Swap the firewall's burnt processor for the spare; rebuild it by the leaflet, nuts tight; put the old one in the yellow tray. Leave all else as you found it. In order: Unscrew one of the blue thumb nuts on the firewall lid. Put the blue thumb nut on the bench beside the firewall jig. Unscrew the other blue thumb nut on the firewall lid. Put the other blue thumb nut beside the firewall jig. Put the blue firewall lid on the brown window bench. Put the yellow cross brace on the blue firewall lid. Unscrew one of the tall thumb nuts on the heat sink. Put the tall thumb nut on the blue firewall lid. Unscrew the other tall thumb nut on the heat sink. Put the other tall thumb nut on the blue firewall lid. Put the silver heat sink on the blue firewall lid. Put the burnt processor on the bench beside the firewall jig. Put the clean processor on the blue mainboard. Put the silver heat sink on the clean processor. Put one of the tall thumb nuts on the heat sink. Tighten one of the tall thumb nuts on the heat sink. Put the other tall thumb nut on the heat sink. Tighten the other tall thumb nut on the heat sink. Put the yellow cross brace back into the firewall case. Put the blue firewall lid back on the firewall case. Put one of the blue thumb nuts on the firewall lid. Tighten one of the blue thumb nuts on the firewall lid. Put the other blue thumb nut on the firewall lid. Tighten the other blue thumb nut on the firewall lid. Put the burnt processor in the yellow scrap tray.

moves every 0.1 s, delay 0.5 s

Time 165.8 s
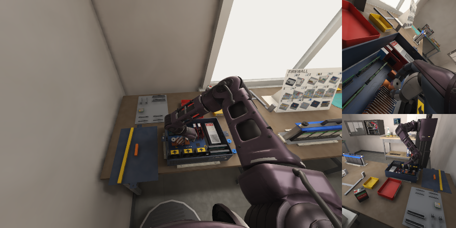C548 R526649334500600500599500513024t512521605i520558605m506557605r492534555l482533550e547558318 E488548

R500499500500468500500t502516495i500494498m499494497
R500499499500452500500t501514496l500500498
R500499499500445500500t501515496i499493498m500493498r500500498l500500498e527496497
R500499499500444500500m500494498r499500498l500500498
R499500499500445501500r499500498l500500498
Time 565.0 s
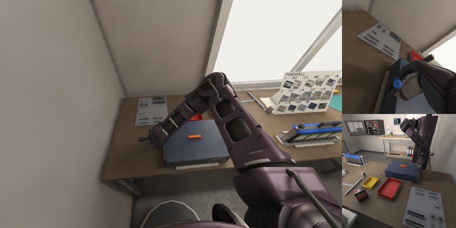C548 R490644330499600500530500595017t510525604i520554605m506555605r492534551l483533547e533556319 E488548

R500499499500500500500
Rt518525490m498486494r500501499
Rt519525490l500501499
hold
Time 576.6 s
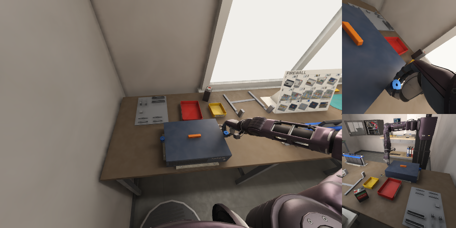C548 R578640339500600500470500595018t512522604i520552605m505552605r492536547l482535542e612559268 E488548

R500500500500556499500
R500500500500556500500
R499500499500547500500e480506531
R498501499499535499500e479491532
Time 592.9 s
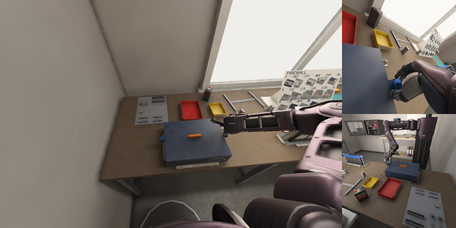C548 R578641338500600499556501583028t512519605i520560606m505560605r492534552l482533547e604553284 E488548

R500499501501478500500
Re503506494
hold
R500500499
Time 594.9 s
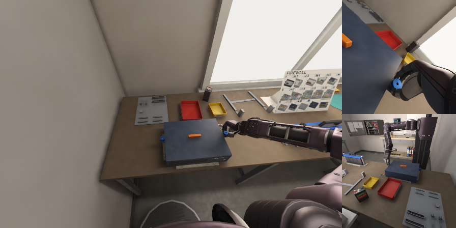C548 R578640338500600500504500600018t511524604i521554606m505554605r492533552l482533547e611558271 E488548

R497501500499547499500e470485542
R498500500499545500500e465474544
R500499500500549499500i498489497r499501499l500501499
R500499501500554499500
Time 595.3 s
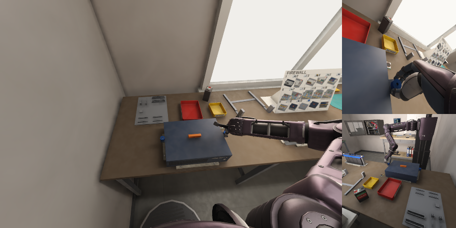C548 R578640338499600500572501569017t511523604i520553606m505553605r492533550l483533545e605561282 E488548

R500499501500557500500e464488527
R499499501500552500500e469492521
R499499501500532500500t505516496r500501499l500501499
R499499501500512501500
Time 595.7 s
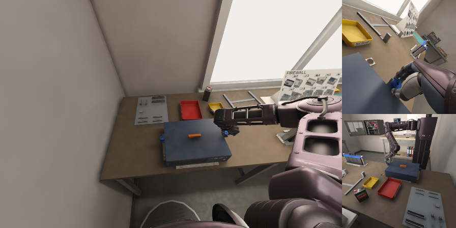C548 R578640338500600500600500508017t511524604i521554606m505553605r492534548l482533544e591554299 E488548

hold
hold
Rt504512497i498493497m500496498r500501500
R499499501500496500500t501503499i499498499m500499499r500501500
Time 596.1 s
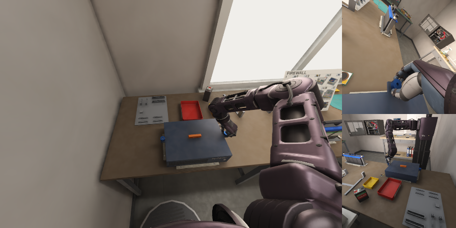C548 R578640338501600500583499444017t511523604i521553606m505553605r491534548l482534543e580551307 E488548

R500499500500477500500t500499500i500501500m500501500r500499500
R500499500500457501500t500496500i500503500m500503500r500499500
R500499500500446501500t500495500i500506500m500505500
R499500499500443500500t501495500i500506500m500505500r500499502l500499502
R498500498500443500500t501499500i500503500r500499505l501498503e538507469
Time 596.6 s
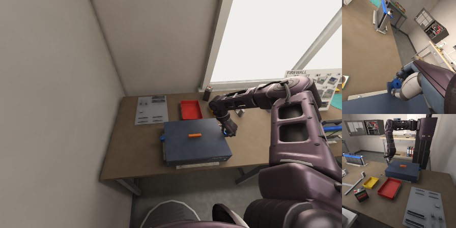C548 R578640338500600500582499443018t511523604i520554606m505554605r492535547l482535542e580551307 E488548

R498500499500443501500t501501500m501501500l500499505e544517459
R499500499501444501500i500499499l500499503
R500500499501443501500t501501500r500501503
R499499500501443501500r500501503l500500501
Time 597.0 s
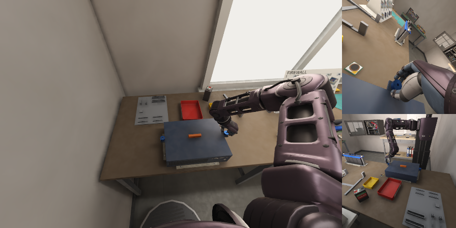C548 R578640338500600499600500502027t511519604i520559606m505558605r492534547l482535542e587548302 E488548

R500499500501445500500r500500502l500500502
R501499500501453500500r500500502
R501499500500461500500
R500500500500465500500l501500501
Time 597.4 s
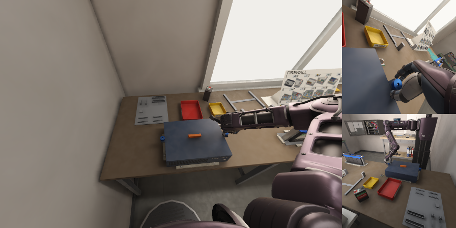C548 R578640338500600499566501575029t512519604i520560605m505560605r492534552l482533547e603553285 E488548

R500499501501475501500
hold
hold
R499500499500500499500
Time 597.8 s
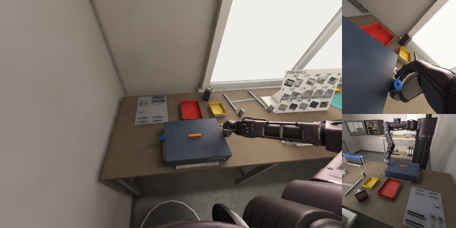C548 R578640338500600499499501600028t513519604i520560605m506560605r492534555l482533549e611555271 E488548

hold
hold
Rt500502500i500499500m500498500
Rt500505500i500496500m500495500
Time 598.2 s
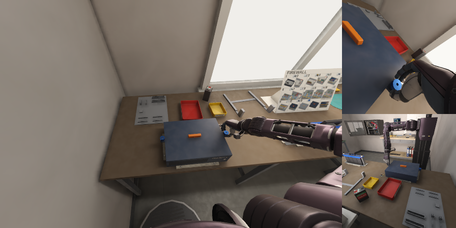C548 R578640338499600500471500596028t513519604i520560605m506560605r492534556l482533550e611556269 E488548

Rm500495500
R499499500500501500500t500505500i500496500m500495500
Rt500499500i500496500m500495500
R499500500500503500500i500496500m500500499e500503497
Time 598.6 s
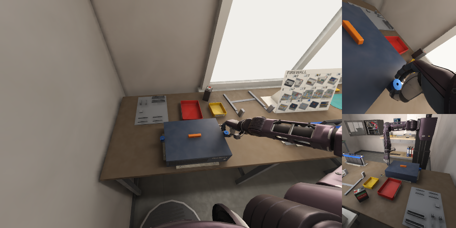C548 R578640338500600500471500596027t513519604i520559605m506559605r492534556l482533550e611556269 E488548

R499501499500515500500t500505499i499499500m500498499
R499500498500529500500t501513497i499498499m500496498r500500498l500500499
R499499499500538500500t502513497i499497499m499495499l500500498
R499499501500545500500t502512497i499494498m499493498r500500497
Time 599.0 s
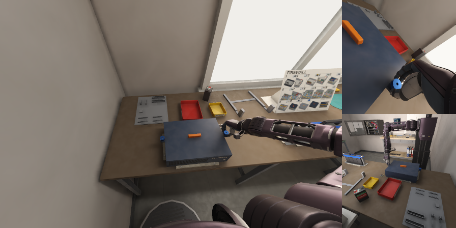C548 R578640338500600500472500596021t513521605i520555605m506554606r492534556l482533550e611556269 E488548

R498499501500552500500t502512497l501500498
R499499501501556499500t502514496i499493498m500493497r500500498l501500498
R499499501500557499500t502515495r500500498e479514532
R498500500500552500500r500500498l500500498e477509532
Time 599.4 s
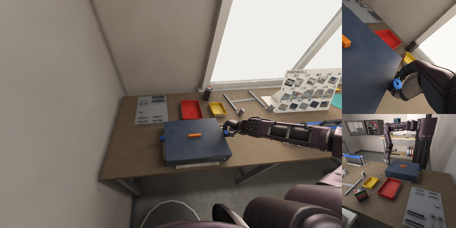C548 R578639338500600499507501600019t512524604i520556605m506555605r492534554l482533549e611557271 E488548

R498501499499547500500t504516495r500500498l500500498e470489539
R499499500499547500500t504515496r500500498e464476543
R500498501500552499500
R500499501500555499500t503514496r500501498l500501499
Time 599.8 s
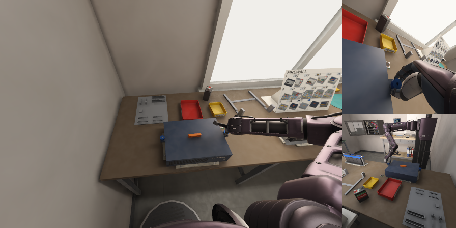C548 R578639338500600500574500567018t511523604i520554605m505553605r492534552l483533546e604559284 E488548

R500499501500557500500
R500499501500547500500e473494518
R500499501500526500500
Rr499501499l500501499
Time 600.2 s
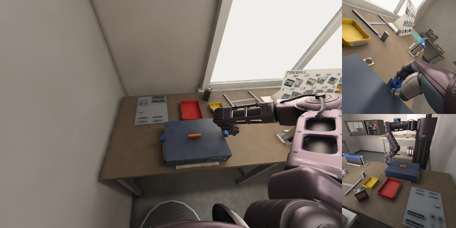C548 R578640338500600500600500502018t512523604i520555605m505554605r492534550l483533544e590554300 E488548

hold
hold
Rt502508498i499496499m500496499
R500499500500496501500t500501500i500499500m500499500
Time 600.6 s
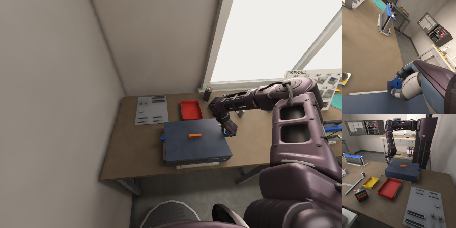C548 R578640338501600500583499444018t511524604i520554605m505554605r492535548l482534544e580552307 E488548

R500499500500477501500t500498500i500502500m500502500
R500499500501457501500t500496500i500504500m500504500
R499499499500446500500i500504500
R499499499500444500500i500502500
R499499499500443501500i500501500m500502500r500500502l500498502e540508467
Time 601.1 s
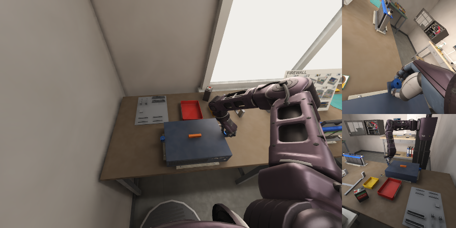C548 R578640338501600500583499444019t511523604i520555605m505554605r491536547l482535543e580552307 E488548

R499500499500443501500t501500500r500500503l500498505e546518457
R499500499501443501500i500501500r500499503l500500504
R499499500501444500500r500498504l500500502
R499499500501444500500l500500501
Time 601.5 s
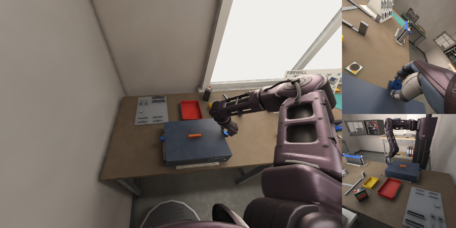C548 R578640338500600500600500502026t511519604i520559605m505558605r491536547l482535543e587548302 E488548

R500499499501445500500r500499503l500500501
R502499500501452500500l501500501
R501499500500461501500r500500502l501500501
R500500500500465501500l500500501
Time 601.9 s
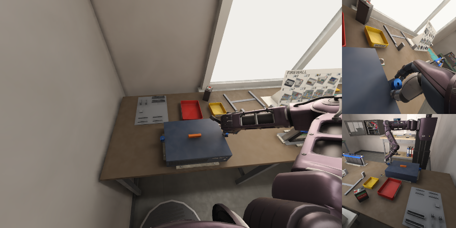C548 R577640338499600499566501575028t512519604i520559605m505559605r491535551l482533547e603553285 E488548

R500499501501476500500l500500501
R500499501501490500500l500500501
hold
hold
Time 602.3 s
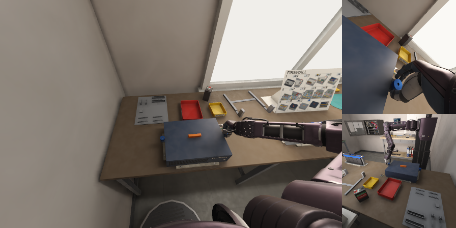C548 R578640338500600500498500600028t512519604i520560605m505559605r491533554l482533548e611555271 E488548

Rt500502500i500498500m500497500
Rt500505500i500495500m500495500
Rm500495500
Rt500504500i500495500m500495500
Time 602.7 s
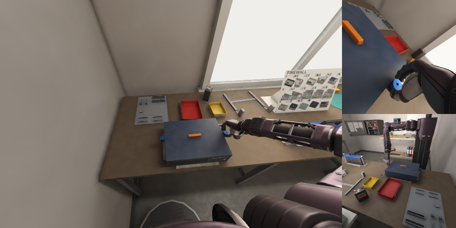C548 R578640338499600500471500596028t512519604i520560605m505559605r491533555l482533549e611556269 E488548

Rt500499500i500495500m500499500e500502498
R499500500500503499500t501504499i500499500m500498499
R499501499499516499500t501510498i499497499m500496498r500501498l501500499
R499500499500529500500t502514496i499495498m500494497r500500497l501500498
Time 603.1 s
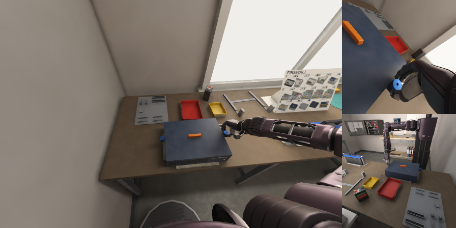C548 R578640338500600500471500596022t512521604i520556605m505556605r491533555l482533549e611556269 E488548

R499499500501537500500t502510497i499495498m500495498
R499500500501545500500t502511497i499494498m500494498r500500498l500500498
R499500500500553500500r500500498l500500498
R499499500500556500500t502513496i499494498m499493497r500500498
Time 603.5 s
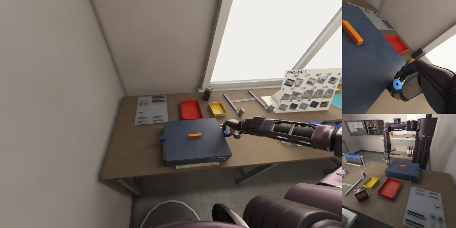C548 R578639338500600500475501597020t512522604i520555606m505554605r491534555l482533549e611556269 E488548

R499499501500556500500t502514496i499493498r500500498l500501498e480515530
R498500500500552500500r500500498e477510532
R498501499499546500500t504515496i499495499m500494498r500501498l500501498e471490538
R499499500499545499500e465476542
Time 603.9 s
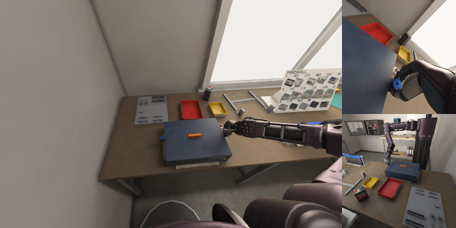C548 R578640338500600500533500594018t512523604i520555605m506554605r492534552l482533547e608557278 E488548

R500499500499550499500i499493498r500501498l500501498
R500499500500555499500
R500499500500557500500e465490526
R500499501500550500500e472494519
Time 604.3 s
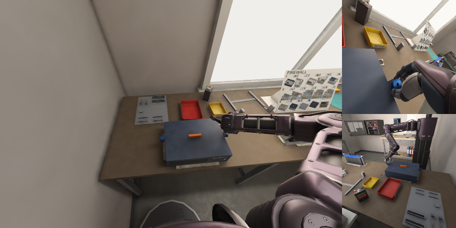C548 R578640338499600500589501545018t511524604i520554605m505554605r492534550l482534545e598558292 E488548

R499499501500529500500t502514496r500501500
hold
hold
R500499500t503512497i499494498m500494498
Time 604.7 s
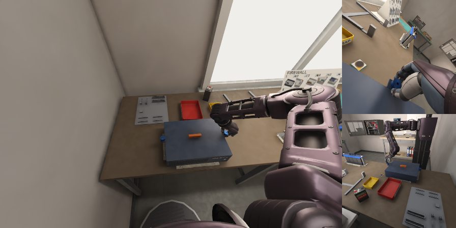C548 R578640338500600500597500475018t512523604i520554605m505553605r492535547l482535543e584552305 E488548

R500499500500496500500t501505499i499498499m500498499
R500499500500477500500t500499500i500501500m500501500
R500499500500456501500t500497500i500503500m500503500
R500499499500445501500t500496500i500504500m500504500
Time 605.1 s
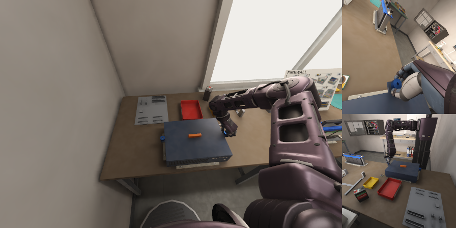C548 R578640338500600500582499443018t511524604i520554605m505554605r492535547l482535542e580552307 E488548

R499500499500443500500i500503500
R498500498501444500500e536508470
R498500499501444501500t501500500m500502500r500499501l500499501e545518458
R499499499500443501500r500499504
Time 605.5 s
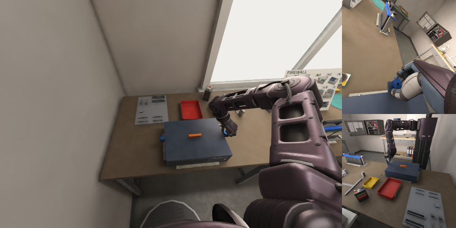C548 R578640338500600499593499462021t511522604i520555605m505555606r492535547l482535542e583549305 E488548

R500499499501444500500i500501500r500499503l501498504
R499500499501444500500r500501504
R500499500501445500500r500499504l500499502
R501499500501453500500r500499504l500500504
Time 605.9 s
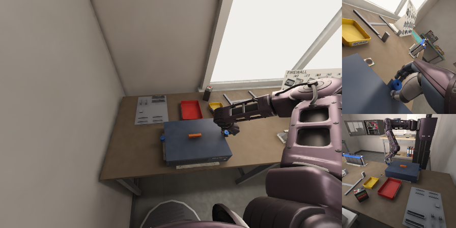C548 R578640338500600499591500542027t511519604i520559605m505559605r492535547l482535542e597551293 E488548

R501499500500460501500
R501500500499465501500
R500499501501476500500
R500499501501489500500
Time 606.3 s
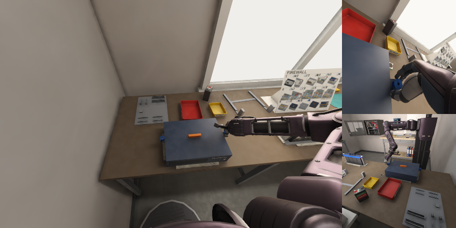C548 R577640338500600499531501595028t512519604i520560605m505560605r492535552l482533546e609554276 E488548

hold
R499500500500500500500
Re502506497
hold
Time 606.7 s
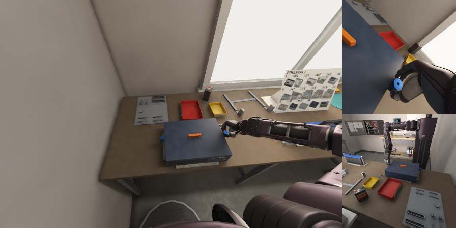C548 R578640338500600499475501597028t512519604i520560605m505560605r492534555l482533550e611556269 E488548

hold
hold
Rt501502500i500498500m501497500
R499499499t501504500i500496500m501495500
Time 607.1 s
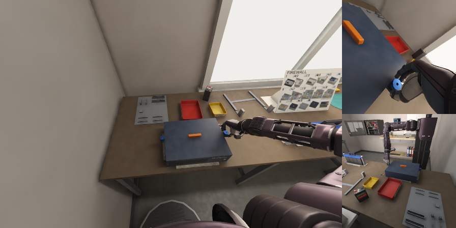C548 R578640338500600500470500595028t512519604i520560605m505560605r492534555l482533550e612557269 E488548

R499499499500501500500i500496500m500495500
Rt500504500i500496500m500494499
Rt500499500i500496500m500494499
R499500500500503499500t500501500i499500500m500499500
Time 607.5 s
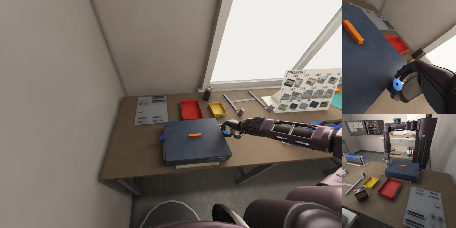C548 R578640338500600500471500596027t512519604i520559605m505559605r492534555l482533550e612557268 E488548

R499500499500515499500t501507499i499498500m500497499
R499500498500528500500t501513497i499496499m499495498r500500498l500500498
R499500499500536500500t502516496i499493498m499493497l501500498
R499500500500544500500t502514496r500500497
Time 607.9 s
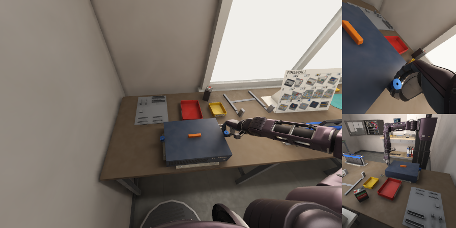C548 R578640338499600500471500596021t512521604i520555605m506554606r492534555l482533550e612557268 E488548

R499500501500552500500t502514496i499491498m500491497l501500498e487509525
R499500501501556500500r500500498
R499500500500557499500t503515496i499493498r500500498l500500498e478507537
R498500500499553500500r500500498l500500498e472495543
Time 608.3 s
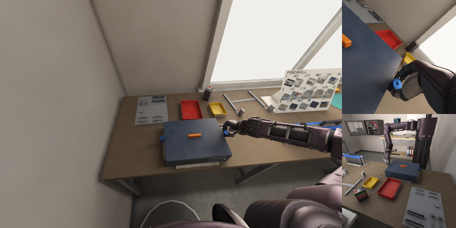C548 R578640338500600499505501600018t512524604i520555605m505554606r492534554l482533548e611558270 E488548

R497500500499549500500e467482545
R499499500500548499500r500500498l500500498e463476544
R499499500500553499500
R500499501500556499500
